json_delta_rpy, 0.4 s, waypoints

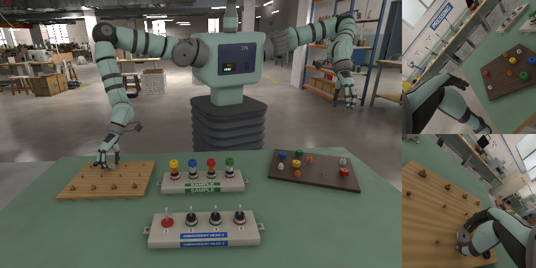R 225 -589 28, 0 0 -100, 58 -81 0, 32, tips 13 17 105, 20 61 105, 5 62 105. L 427 259 206, 0 0 -100, -94 34 0, 81, tips 13 10 103, 18 -89 104, 3 -90 105. Base. Camera 1086 -541 457, -87 31 -37, 35 94 -3

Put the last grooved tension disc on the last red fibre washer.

{"right": {"position": {"x": -0.2, "y": -1.0, "z": -2.4}, "rotation": {"roll": -0.1, "pitch": 0.0, "yaw": 0.0}, "grip": 0.23, "thumb": {"thumb_x": 0.0, "thumb_y": 5.1, "thumb_z": 0.0}, "index": {"index_x": 0.0, "index_y": -7.9, "index_z": 0.0}, "middle": {"middle_x": 0.0, "middle_y": -8.0, "middle_z": 0.0}}, "left": {"position": {"x": -0.2, "y": 0.4, "z": 0.2}}}
